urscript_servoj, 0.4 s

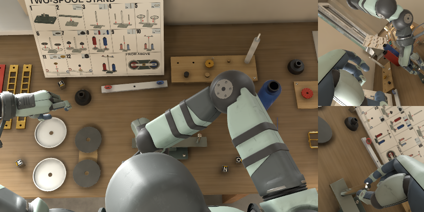R joints 91 -13 55 104 59 44 7, 372 89 871, 0 0 -100, 94 34 0, 6, tips 13 27 104, 13 52 105, 6 38 58, -9 33 52. L joints 147 43 -30 111 -54 -45 -93, 383 278 1074, 9 -41 -91, -19 89 -42, 28, tips 13 -11 90, 13 -67 91, 5 -36 62, -8 -34 55. Torso joints 826. Base. Camera 77 30 1935, 35 0 -94, -3 -100 -1
servoj([1.5916, -0.2317, 0.9626, 1.8130, 1.0340, 0.7665, 0.1169]) # right
rq_move(237) # right
set_thumb([0.013, 0.027, 0.104]) # right
set_index([0.013, 0.052, 0.105]) # right
set_middle([0.006, 0.038, 0.058]) # right
set_ring([-0.009, 0.033, 0.052]) # right
servoj([2.5731, 0.7575, -0.5270, 1.9370, -0.9352, -0.7789, -1.6211]) # left
rq_move(168) # left
set_thumb([0.013, -0.011, 0.090]) # left
set_index([0.013, -0.067, 0.091]) # left
set_middle([0.005, -0.036, 0.062]) # left
set_ring([-0.008, -0.034, 0.055]) # left
set_torso([0.826])
set_base([0.000, 0.000, 0.0000])

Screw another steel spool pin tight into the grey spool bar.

servoj([1.5917, -0.2316, 0.9625, 1.8117, 1.0342, 0.7658, 0.1165]) # right
rq_move(254) # right
set_thumb([0.002, 0.031, 0.105]) # right
set_index([0.024, 0.048, 0.105]) # right
set_middle([0.006, 0.038, 0.057]) # right
set_ring([-0.009, 0.034, 0.052]) # right
servoj([2.5721, 0.7578, -0.5259, 1.9360, -0.9349, -0.7789, -1.6205]) # left
set_index([0.013, -0.068, 0.091]) # left
set_middle([0.005, -0.037, 0.062]) # left
set_ring([-0.008, -0.034, 0.054]) # left
set_base([0.000, 0.000, 0.0002])
